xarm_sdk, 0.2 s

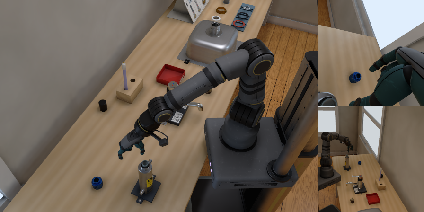R 469 141 244, -2 0 -100, 97 23 -2, 40, tips 13 3 105, 13 75 106, 5 36 59. Base. Camera 397 707 1138, -2 -66 -75, -100 3 1
arm.set_servo_cartesian([469.1, 140.7, 243.6, -179.0, -0.2, 103.5])
arm.set_gripper_position(422)
arm.move_thumb(12.8, 2.7, 104.7)
arm.move_index(12.8, 74.5, 105.8)
arm.move_middle(5.5, 36.1, 59.0)
base.move(0.0, 0.0, 0.0)

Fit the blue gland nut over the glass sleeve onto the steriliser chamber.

arm.set_servo_cartesian([523.8, 137.0, 223.4, -179.6, -0.1, 115.6])
arm.set_gripper_position(572)
arm.move_thumb(12.9, -7.3, 104.5)
arm.move_index(12.9, 84.9, 105.1)
arm.move_middle(5.5, 36.5, 60.8)
base.move(0.1, 0.1, 0.0)
